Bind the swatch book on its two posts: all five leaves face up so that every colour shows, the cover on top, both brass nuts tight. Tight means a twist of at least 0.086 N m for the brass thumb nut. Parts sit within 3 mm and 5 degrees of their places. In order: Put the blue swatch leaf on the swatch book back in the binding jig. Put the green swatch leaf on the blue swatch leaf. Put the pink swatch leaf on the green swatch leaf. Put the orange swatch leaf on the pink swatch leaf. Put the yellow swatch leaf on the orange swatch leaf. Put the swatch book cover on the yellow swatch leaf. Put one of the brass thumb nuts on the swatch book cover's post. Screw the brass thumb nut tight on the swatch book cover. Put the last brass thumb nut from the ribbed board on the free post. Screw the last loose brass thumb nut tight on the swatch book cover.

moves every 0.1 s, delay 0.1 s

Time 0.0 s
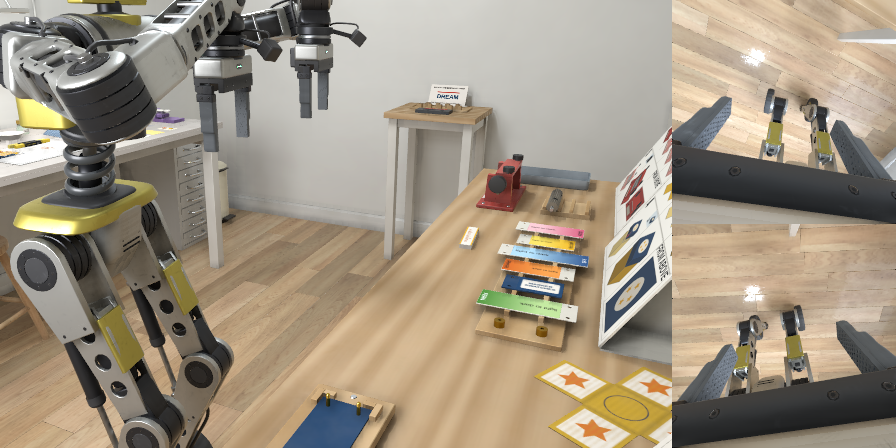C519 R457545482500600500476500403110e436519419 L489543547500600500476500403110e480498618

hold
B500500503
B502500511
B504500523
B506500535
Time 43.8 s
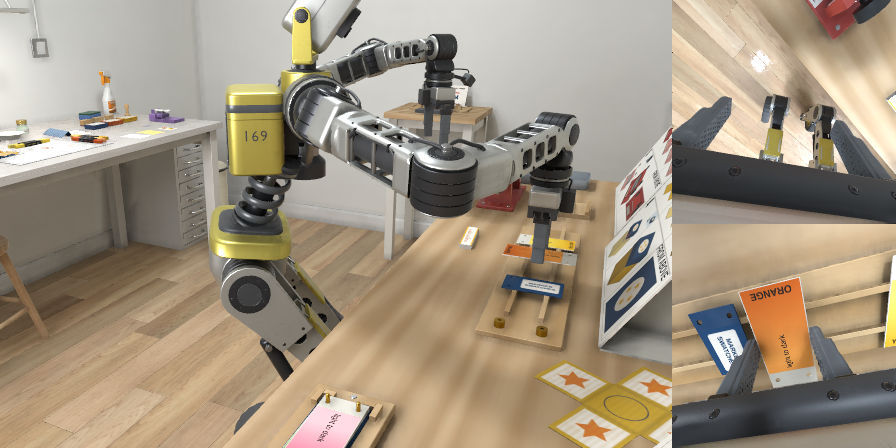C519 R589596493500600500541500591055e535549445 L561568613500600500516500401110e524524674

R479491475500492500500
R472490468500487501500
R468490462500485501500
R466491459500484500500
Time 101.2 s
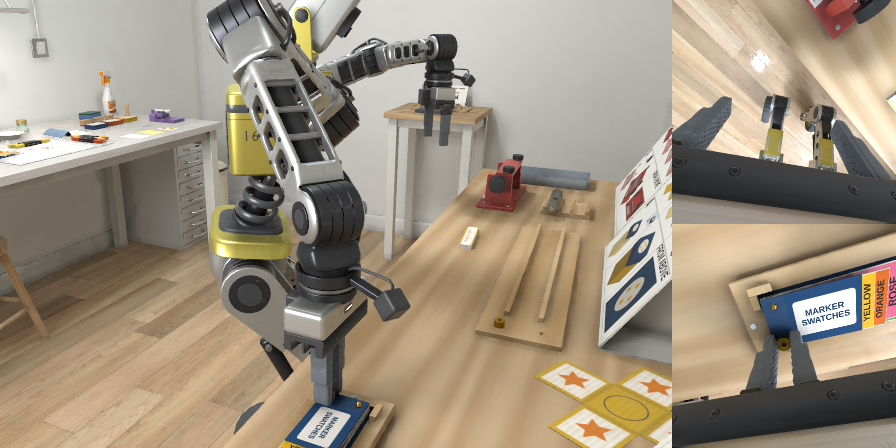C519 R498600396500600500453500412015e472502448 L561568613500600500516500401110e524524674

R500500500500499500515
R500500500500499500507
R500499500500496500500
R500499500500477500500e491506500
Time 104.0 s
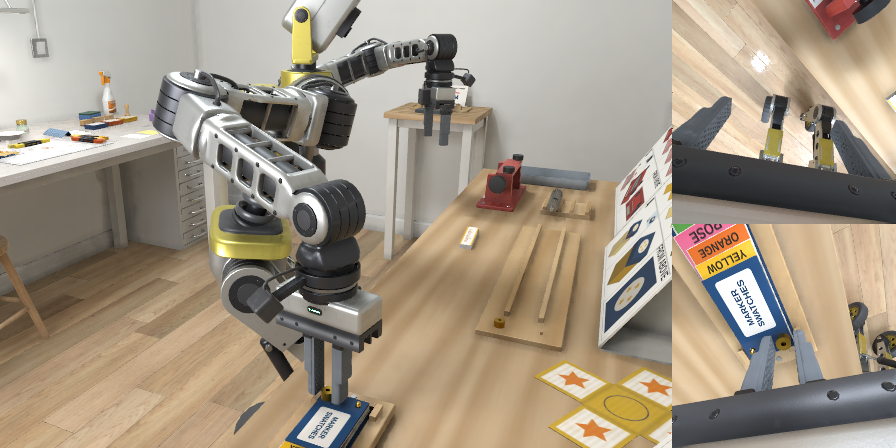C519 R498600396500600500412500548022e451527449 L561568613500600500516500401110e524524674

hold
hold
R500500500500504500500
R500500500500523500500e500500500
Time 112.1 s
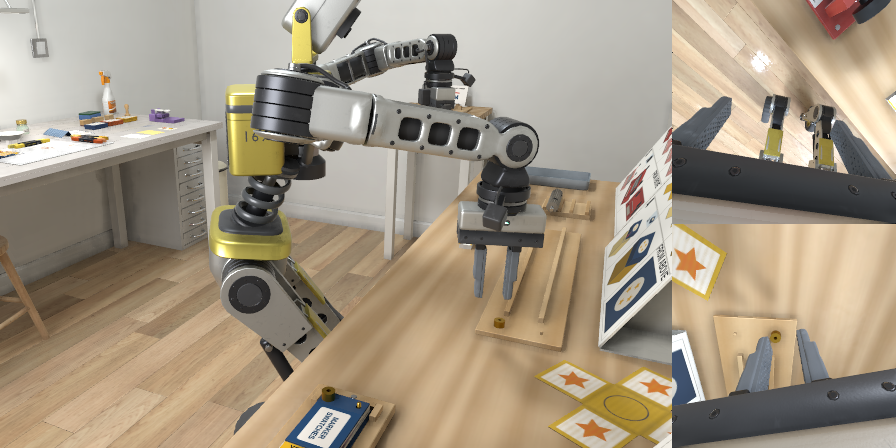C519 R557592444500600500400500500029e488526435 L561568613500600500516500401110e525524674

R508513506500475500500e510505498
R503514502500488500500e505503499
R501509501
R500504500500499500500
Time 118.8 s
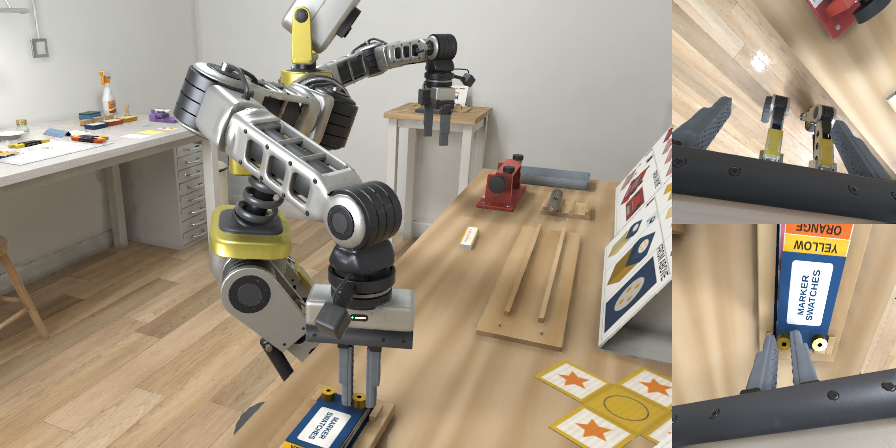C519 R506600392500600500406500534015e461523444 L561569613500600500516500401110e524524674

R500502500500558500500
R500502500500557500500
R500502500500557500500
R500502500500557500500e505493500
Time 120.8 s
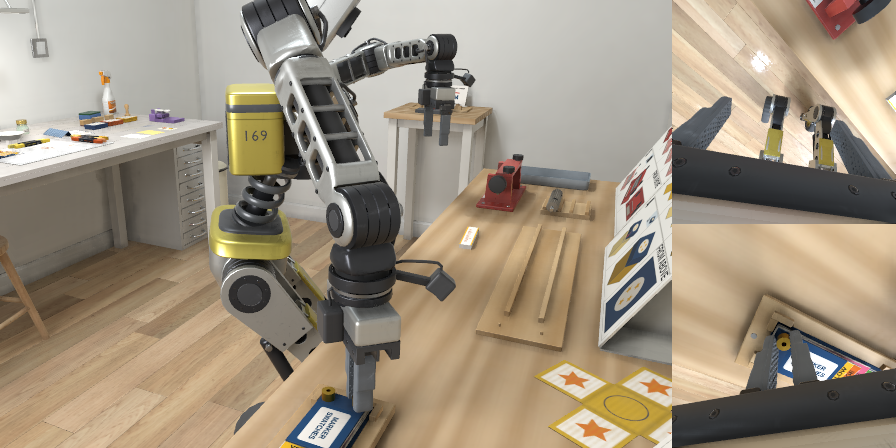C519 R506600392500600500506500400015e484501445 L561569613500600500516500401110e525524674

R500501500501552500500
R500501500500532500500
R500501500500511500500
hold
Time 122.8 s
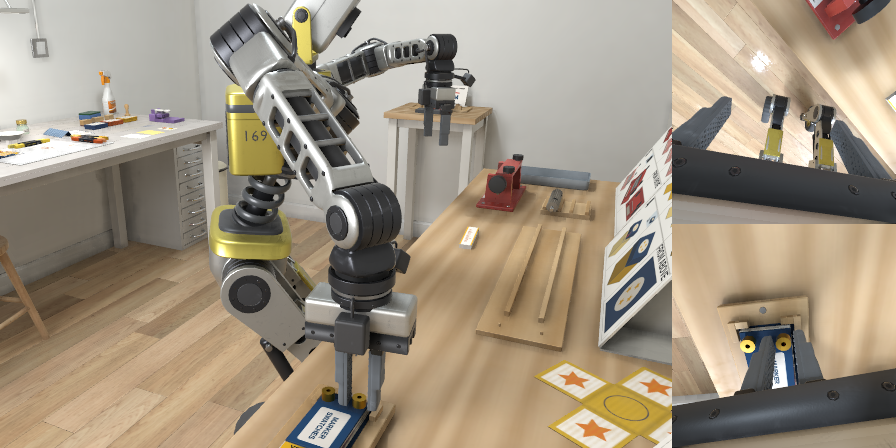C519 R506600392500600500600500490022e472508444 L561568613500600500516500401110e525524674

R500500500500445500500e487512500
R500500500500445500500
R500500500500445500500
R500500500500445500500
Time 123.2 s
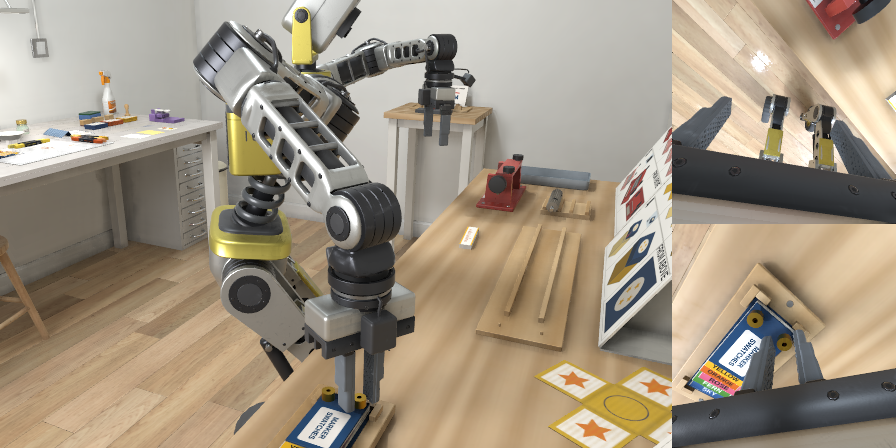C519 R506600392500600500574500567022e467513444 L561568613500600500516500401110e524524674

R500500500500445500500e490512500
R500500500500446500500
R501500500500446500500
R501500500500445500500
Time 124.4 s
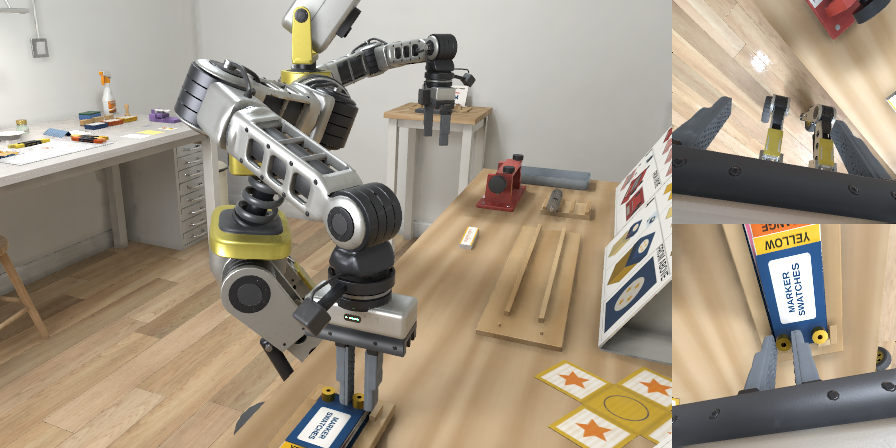C519 R506600392500600500407500538015e461523444 L561568613500600500516500401110e524524674

R500500500
R500500500500514500500
R500500500500537500500e501498500
R500500500500553500500
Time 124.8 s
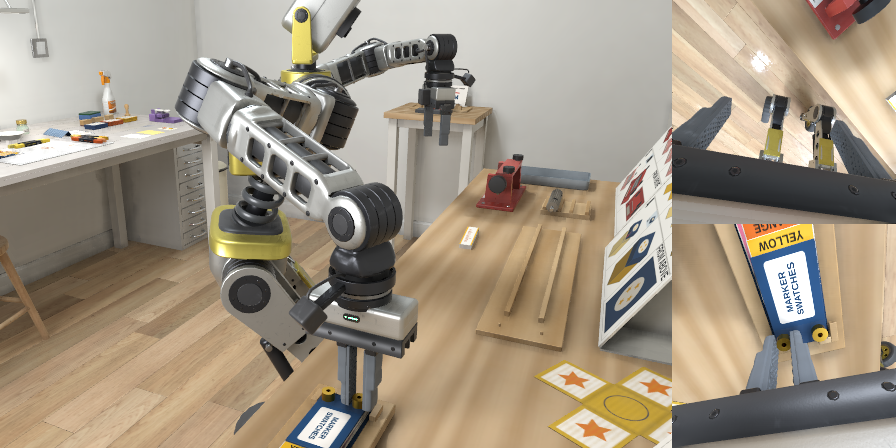C519 R506600392500600500420500560015e461522444 L561568613500600500516500401110e524524674

R500500500500557500500
R500500500500558500500
R500500500500558500500
R500500500500558500500e505492500
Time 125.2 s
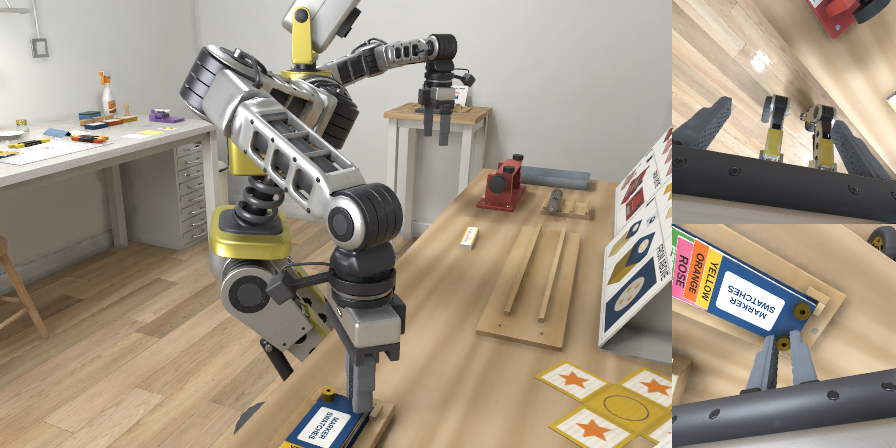C519 R506600392500600500495500600015e464518444 L561568613500600500516500401110e524524674

R500500500500558500500
R500500500500558500500
R500500500500558500500
R500500500500558500500e508490501
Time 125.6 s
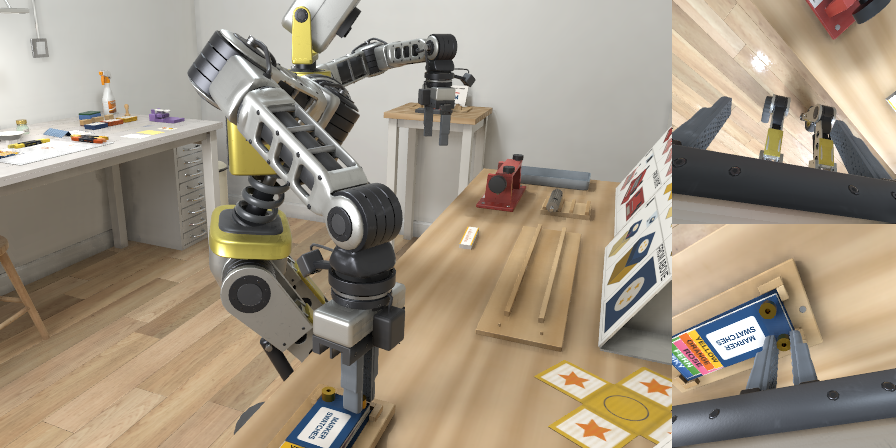C519 R506600392500600500574500567015e467513444 L561568613500600500516500401110e525524674

R500500500500558500500
R500500500500558500500
R500500500500558500500
R500500500500558500500e512489500
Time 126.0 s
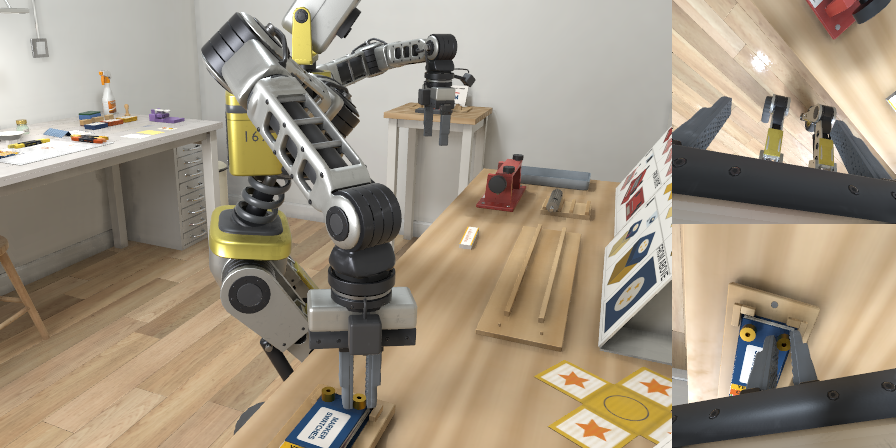C519 R506600392500600500599500486015e472508444 L561568613500600500516500401110e524524674

R500500500500558500500
R500500500500558500500
R500500500500558500500
R500500500500558500500e516492501
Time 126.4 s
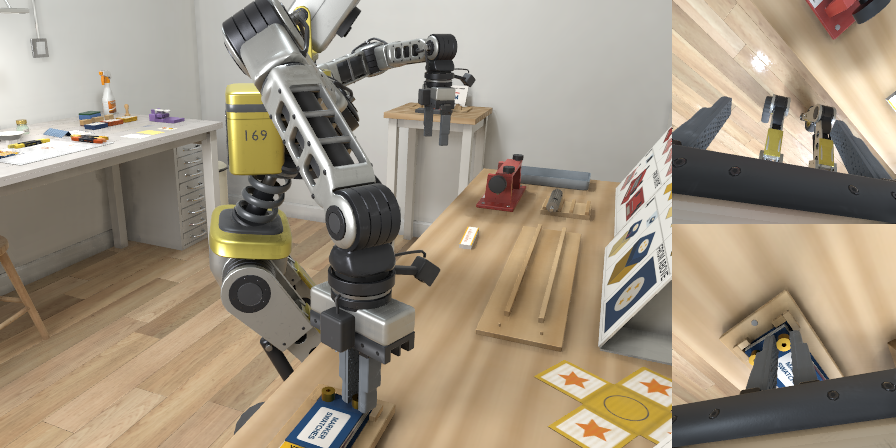C519 R506600392500600500552500414015e479503444 L561569613500600500516500401110e525524674

R500500500500558500500
R500500500500558500500
R500500500501558500500
R500500500501545500500e513496500
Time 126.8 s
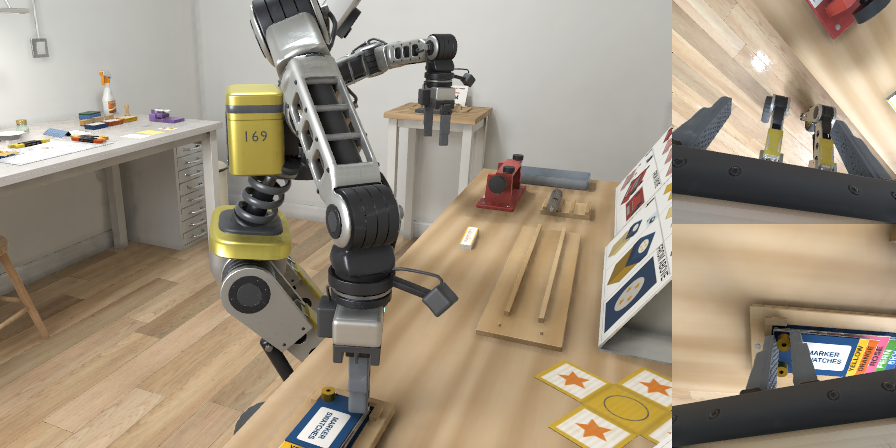C519 R506600392500600500466500406015e487500445 L561568613500600500516500401110e524524674

R500500500500521500500
R500500500500505500500
hold
hold
R500500500500500500515
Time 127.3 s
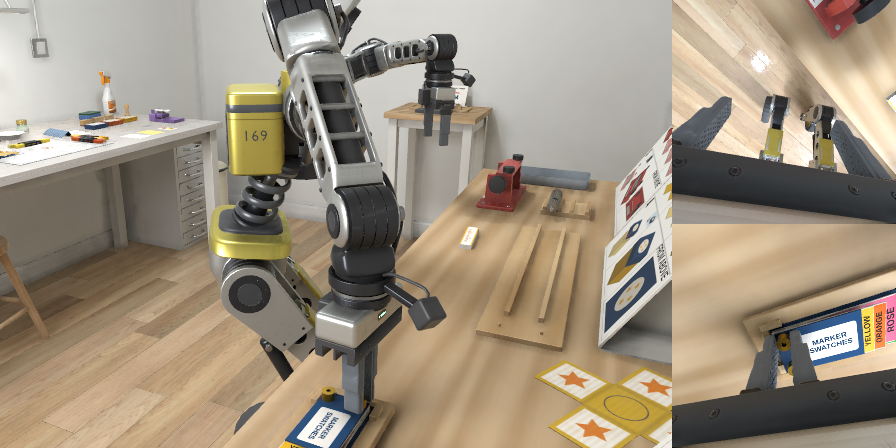C519 R506600392500600500449500414015e488499445 L561568613500600500516500401110e525524674

R500500500500500500507
hold
hold
R500500500500487500500
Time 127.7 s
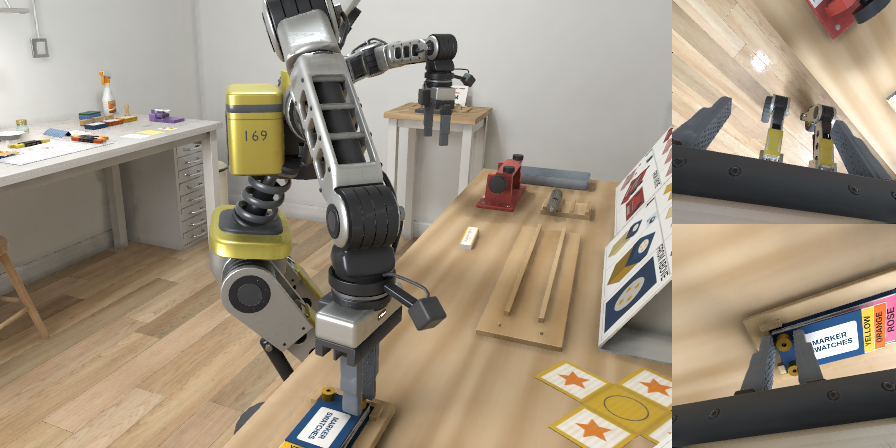C519 R506600392500600500449500414022e488499445 L561568613500600500516500401110e524524674

R500500500500465500500
R500500500500451500500
R500500500500447500500e481508499
R500500500500446500500
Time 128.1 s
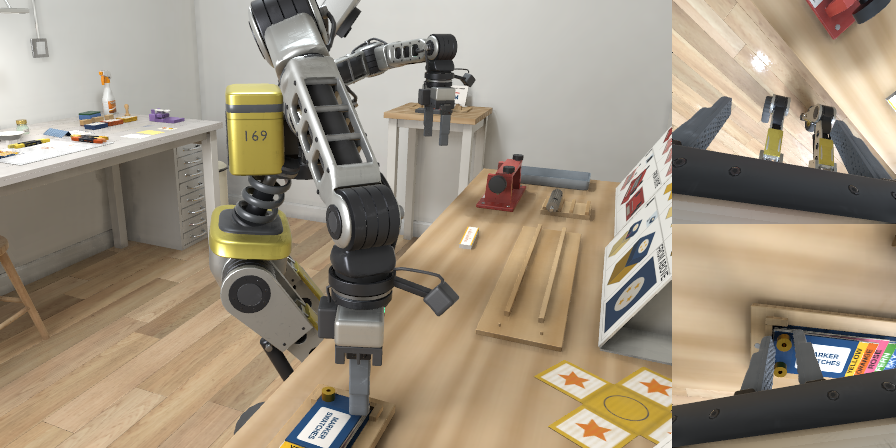C519 R507600392500600500512500401022e482502444 L561569613500600500516500401110e524524674

R500500500500445500500
R499500500499445500500
R500500500499446500500e483511499
R500500500500446500500
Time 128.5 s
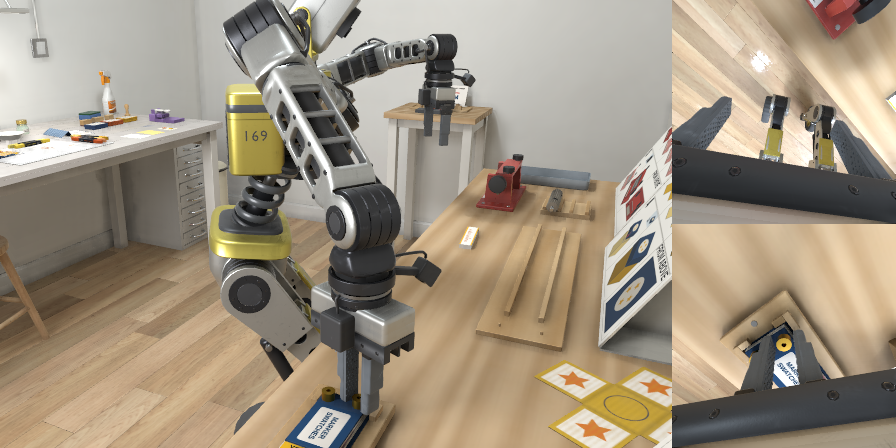C519 R506600392500600500581500442022e475506444 L561568613500600500516500401110e524524674

R500500500500446500500
R500500500500446500500
R500500500500445500500
R500500500500445500500e489512499
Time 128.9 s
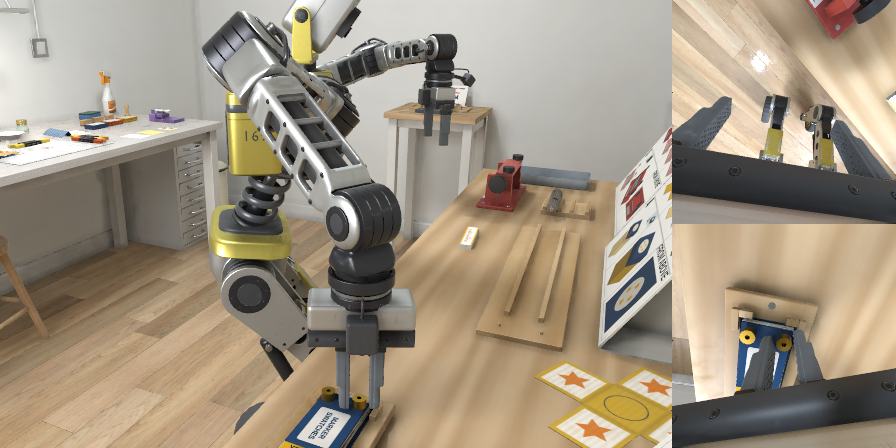C519 R506600392500600500598500521022e470510444 L561568613500600500516500401110e524524674

R500500500500446500500
R500500500500446500500
R500500500500445500500e491512500
R500500500500445500500
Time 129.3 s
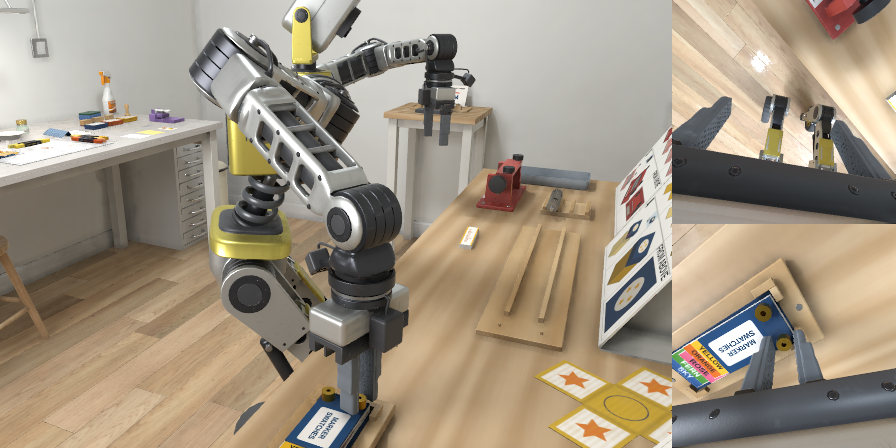C519 R506600392500600500551500586022e466515444 L561569613500600500516500401110e524524674

R500500500500446500500
R500500500500446500500
R500500500500445500500e493511500
R500500500500445500500
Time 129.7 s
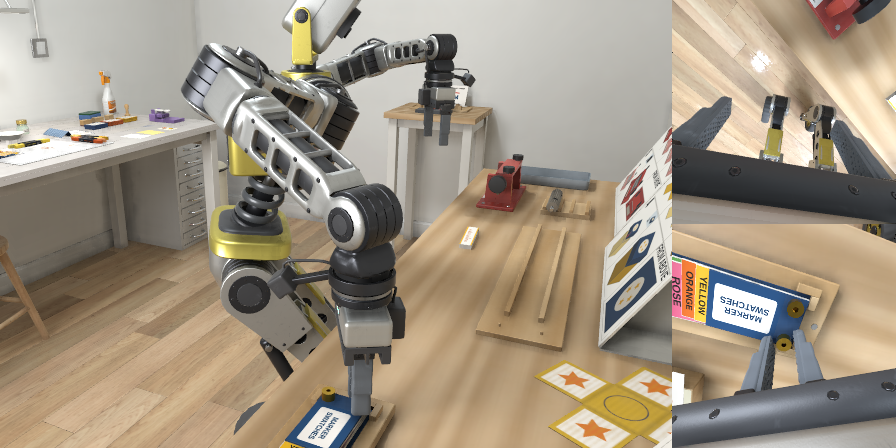C519 R506600392500600500471500596022e463520444 L561568613500600500516500401110e524524674

R500500500500446500500
R501500500500446500500
R501500500500446500500e495510500
R500500500500446500500
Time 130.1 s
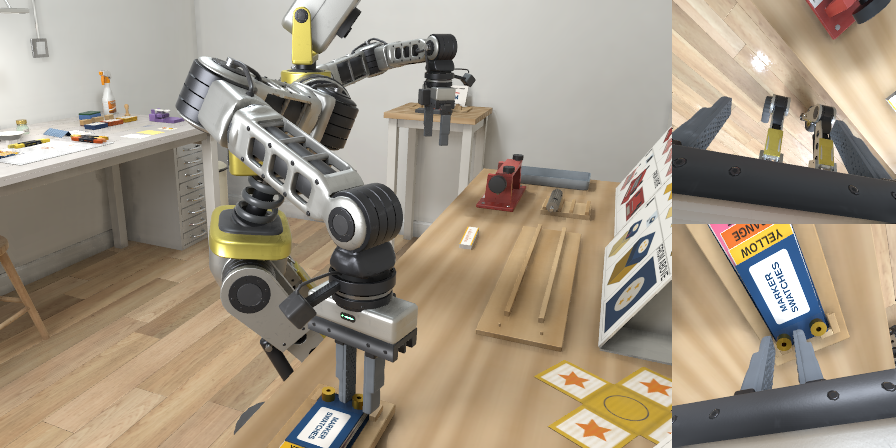C519 R507600392500600500410500543022e461523444 L561568613500600500516500401110e525524674

R500500500500445500500
R500500500500453500500
R500500500500466500500
R500500500500480500485
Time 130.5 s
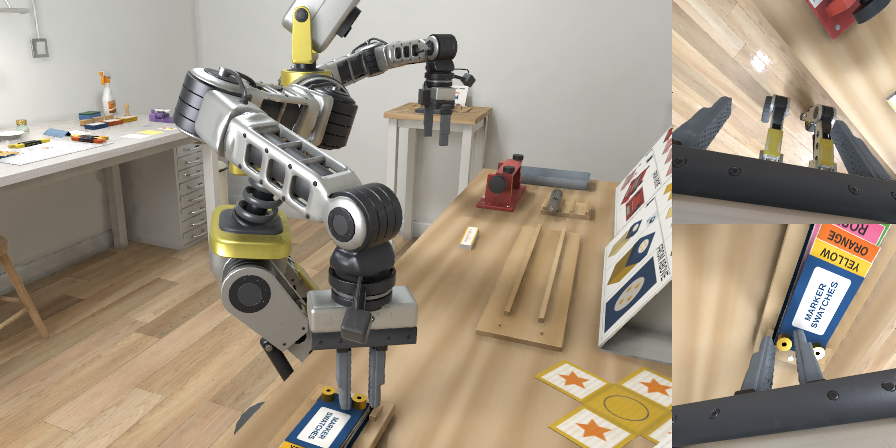C519 R506600392500600500403500476022e460525444 L561569613500600500516500401110e524524674

hold
hold
hold
R500500500500513500500e499503500
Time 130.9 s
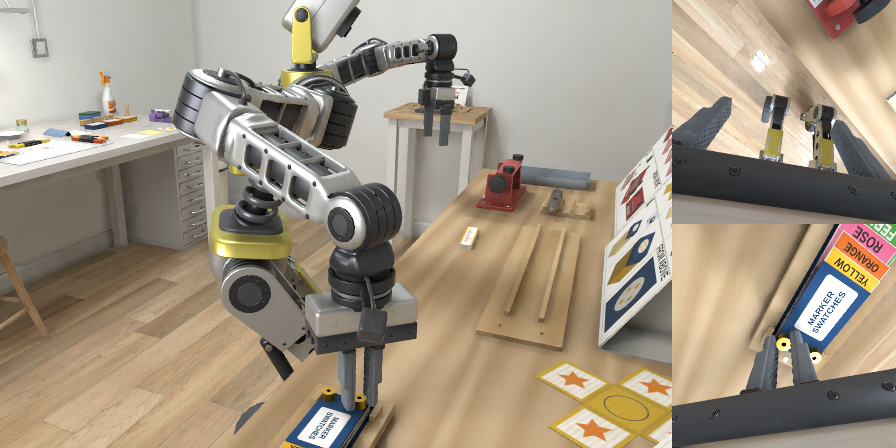C519 R506600392500600500405500470015e460526444 L561568613500600500516500401110e524524674

R500500500500535500500
R500500500500551500500
R500500500500555500500
R500500500500556500500
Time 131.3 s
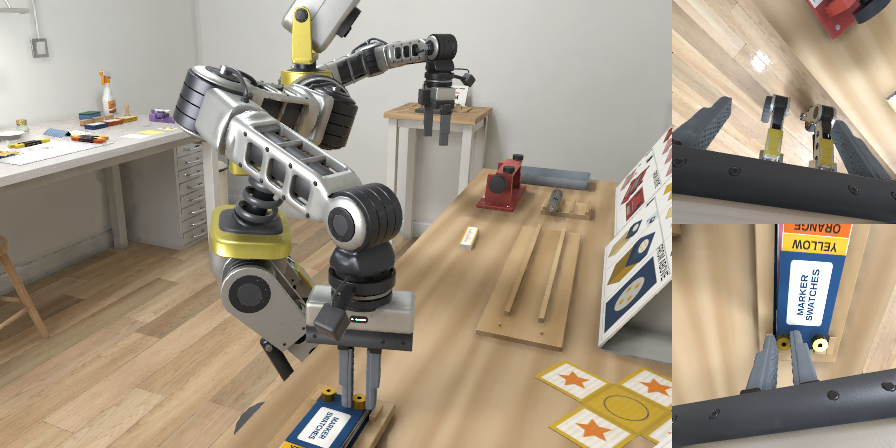C519 R506600392500600500406500535015e461523444 L561568613500600500516500401110e524524674

R500500500500556500500e503494500
R500500500500556500500
R500500500500556500500
R500500500500556500500
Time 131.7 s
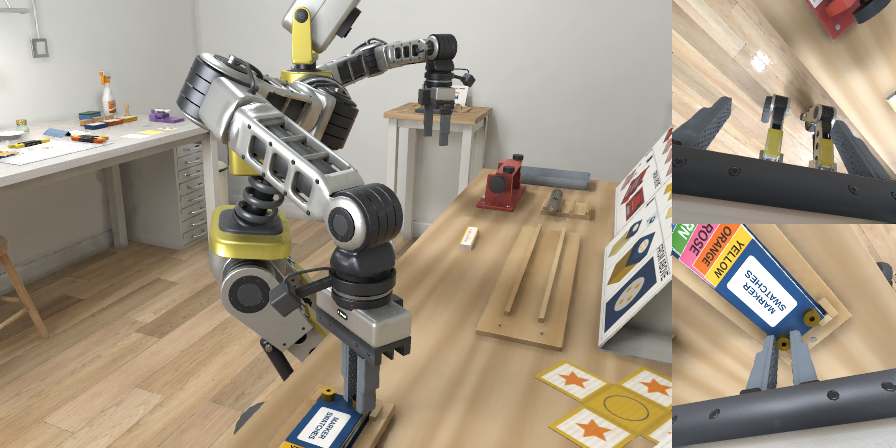C519 R506600392500600500465500594015e463520444 L561568613500600500516500401110e524524674

R500500500500556500500e505492500
R500500500500556500500
R500500500500557500500
R500500500500557500500
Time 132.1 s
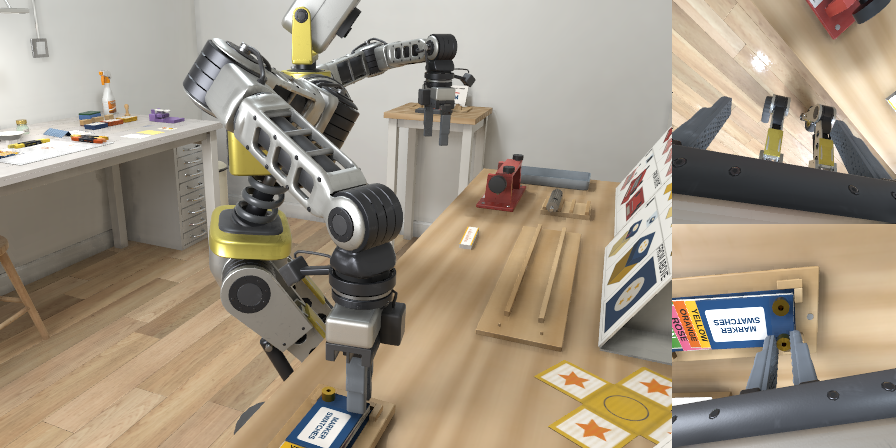C519 R506600392500600500548500588015e465516444 L561568613500600500516500401110e524524674

R500500500500556500500e507491500
R500500500500556500500
R500500500500556500500
R500500500500556500500
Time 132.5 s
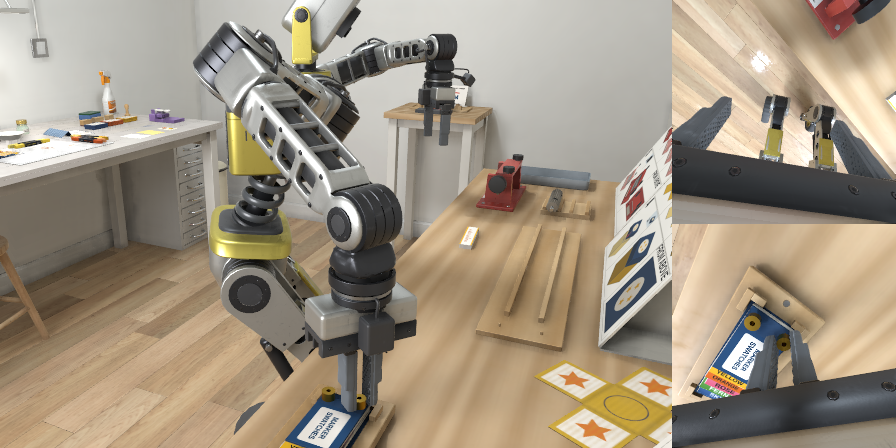C519 R506600392500600500598500522015e469511444 L561568613500600500516500401110e525524674

R500500500500556500500e510490501
R500500500500556500500
R500500500500556500500
R500500500500556500500
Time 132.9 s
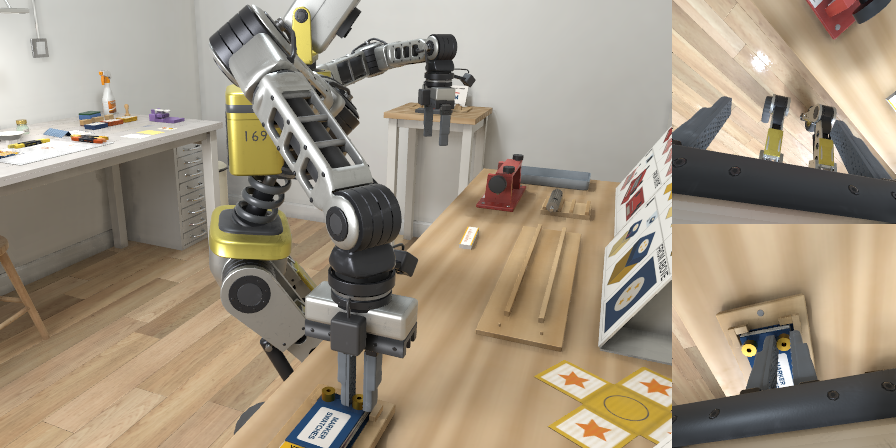C519 R506600392500600500581500441015e475506444 L561568613500600500516500401110e524524674

R500500500500556500500e514490501
R500500500500556500500
R500500500500556500500
R500500500500556500500
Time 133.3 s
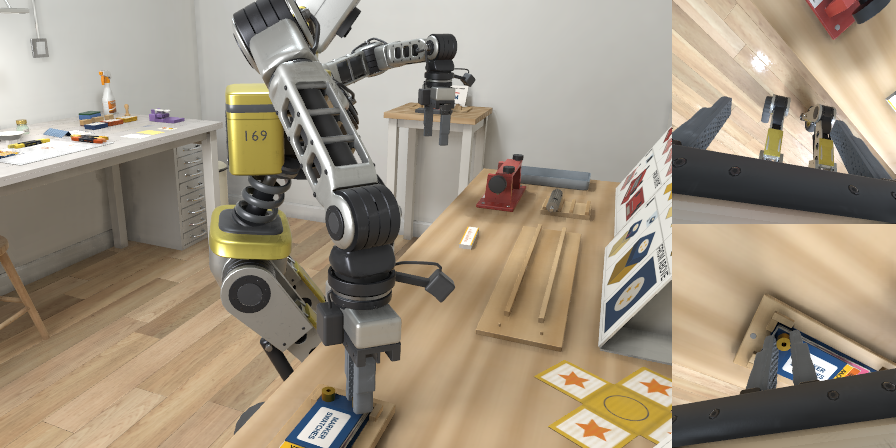C519 R506600392500600500508500400015e482502444 L561568613500600500516500401110e524524674

R500500500500555500500e516494501
R500500500500543500500
R500500500500521500500
hold
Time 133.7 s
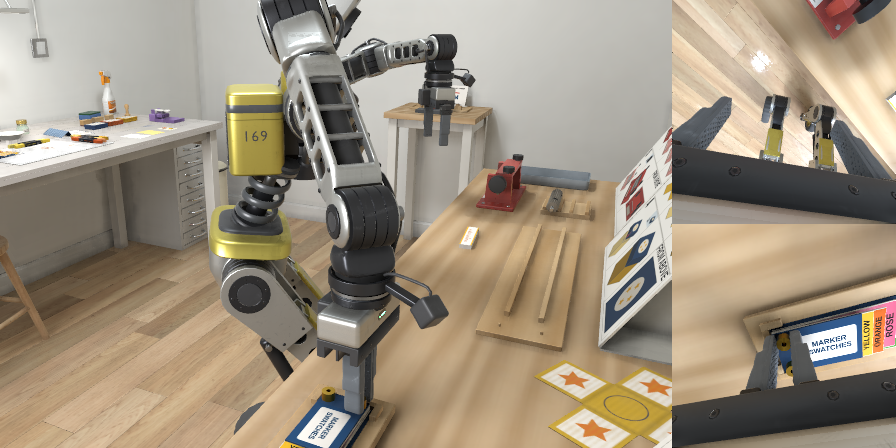C519 R506600392500600500450500413015e487500445 L561568613500600500516500401110e524524674

hold
R500500500500499500515
R500500500500499500507
hold
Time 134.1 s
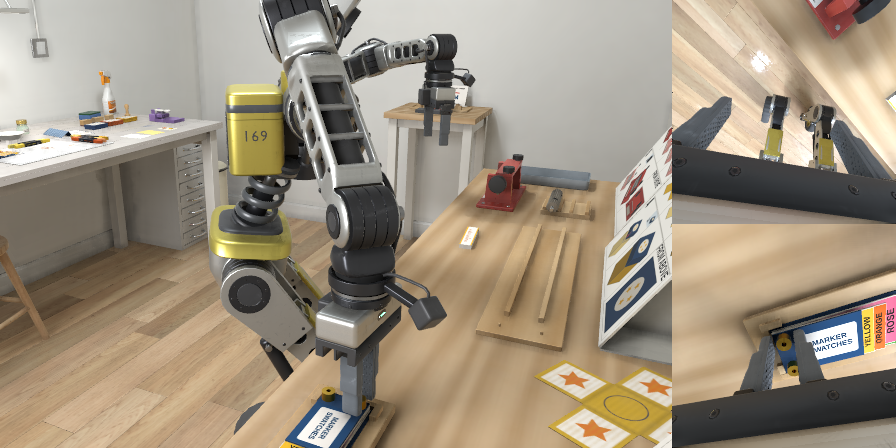C519 R506600392500600500450500413023e487500445 L561568613500600500516500401110e524524674

hold
R500500500500497500500
R500500500500477500500
R500500500500456500500
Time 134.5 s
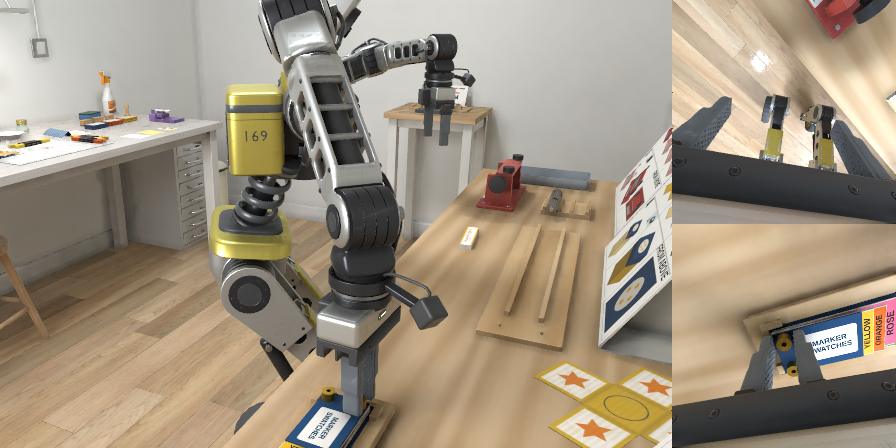C519 R506600392500600500464500407022e486500445 L561568613500600500516500401110e524524674

R500500500500447500500
R500500500500446500500e481509498
R500500500500446500500
R499500500500446500500
